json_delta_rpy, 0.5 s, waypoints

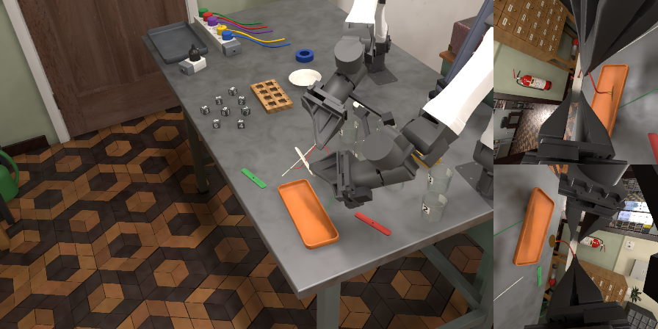R 433 200 165, 78 42 -46, 25 46 85, 0. L 460 240 141, 75 -48 -46, -58 -13 -80, 14. Camera 748 987 828, -15 -75 -64, -96 26 -9

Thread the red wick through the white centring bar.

{"right": {"position": {"x": 3.0, "y": 3.4, "z": -4.0}}, "left": {"position": {"x": 0.0, "y": 0.1, "z": 0.0}, "grip": 0.15}}
